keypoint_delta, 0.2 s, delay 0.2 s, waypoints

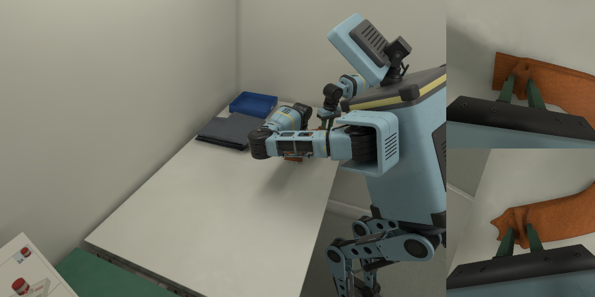R 518 817 1407, 1 100 0, -95 1 -32, 26. L 322 822 1212, -2 100 0, 27 1 96, 27. Base. Camera 839, -1 55 84, 100 2 0

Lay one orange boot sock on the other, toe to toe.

R508500504516499503487500494 L498502490503500516495501488 B500500500
